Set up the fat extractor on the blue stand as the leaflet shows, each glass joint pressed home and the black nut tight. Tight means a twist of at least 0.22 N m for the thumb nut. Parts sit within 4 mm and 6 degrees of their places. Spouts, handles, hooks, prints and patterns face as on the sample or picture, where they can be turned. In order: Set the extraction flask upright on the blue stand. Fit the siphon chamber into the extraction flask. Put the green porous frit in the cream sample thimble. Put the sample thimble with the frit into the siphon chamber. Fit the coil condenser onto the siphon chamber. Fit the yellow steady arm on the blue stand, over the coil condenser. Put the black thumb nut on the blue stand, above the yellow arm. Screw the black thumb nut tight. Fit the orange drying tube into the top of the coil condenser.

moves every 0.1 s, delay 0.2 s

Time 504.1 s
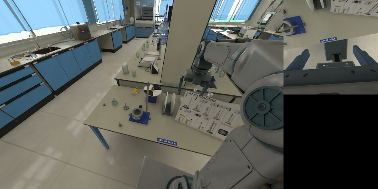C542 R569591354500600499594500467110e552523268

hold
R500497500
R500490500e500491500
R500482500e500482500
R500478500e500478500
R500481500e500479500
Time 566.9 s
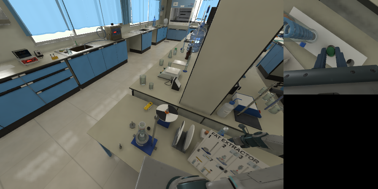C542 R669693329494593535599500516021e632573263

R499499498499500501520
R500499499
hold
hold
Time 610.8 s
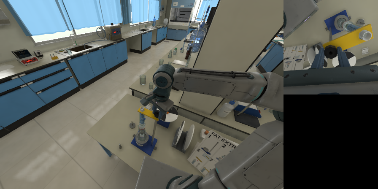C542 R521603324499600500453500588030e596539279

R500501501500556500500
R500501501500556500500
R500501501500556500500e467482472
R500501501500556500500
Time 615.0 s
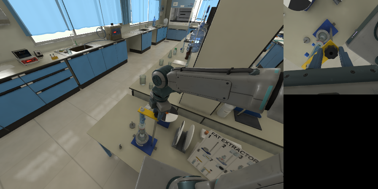C542 R521604324499600500563500422038e577526259

R500499500500443500500
R500499500500443500500
R500500500500443500500
R500500500500443500500
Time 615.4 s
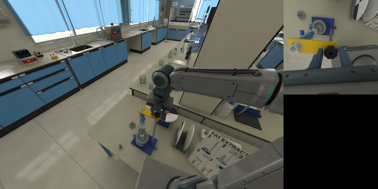C542 R521604325499600500600501497038e589533270

R500500500500443500500e525529537
R500500500500443500500
R500500500500443499500e518533539
R500500499501443499500
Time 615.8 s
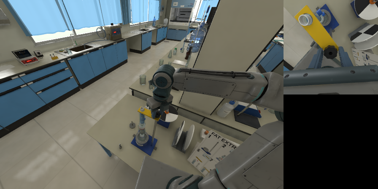C542 R521604324499600500576501566038e600545286

R500500500500443500500e510536538
R500500500500444500500
R500500500500444500500e502520521
R500500499500443499500e500504505
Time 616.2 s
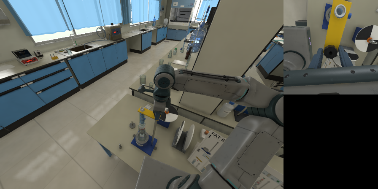C542 R521604325499600500501500600038e605560302

R500499499500443499500e499499500
R500500500500443500500e500499498
R500500501500442500500e501500500
R500500499501445500500e500500500
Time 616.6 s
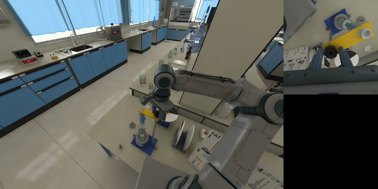C542 R521604324499600499426500567038e605562303

R500500499500459500500e500498498
R500500500500476500487e500496495
R500500500500489500500
R500500500
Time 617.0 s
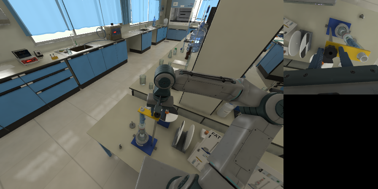C542 R521604324500600500401500512031e605561303

hold
R500500500500502500494
R500500500500514500500
R500500500500528500500
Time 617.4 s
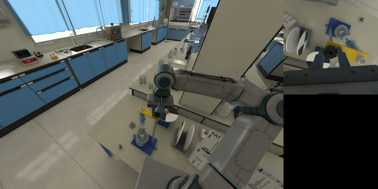C542 R521604324499600500401500512031e605561302

R500500500500543500500
R500500500500554500500
R500500500500559500500
R500500500500560500500
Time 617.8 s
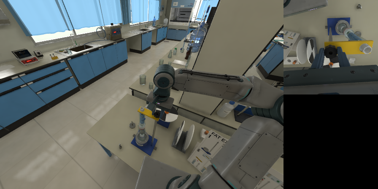C542 R521604324499600500423500563031e602550291

R500500500500560500500
R500500500500560500500
R500501501500560500500
R500501501500560500500
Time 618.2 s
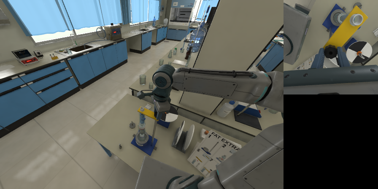C542 R521604324499600500512500599031e593536274

R500501501500560500500
R500501501500559500500e466482472
R500501501500559500500
R500501501500560500500
